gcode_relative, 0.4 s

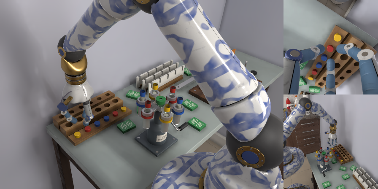R 551 79 96, -1 -1 -100, 100 -2 -1, 28, tips 0 -22 147, 19 11 147, -19 11 147. Base. Camera -12 408 653, 55 -60 -58, -71 -70 5

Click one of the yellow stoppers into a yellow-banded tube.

G91 G1 X11.6 Y14.6 Z-19.2
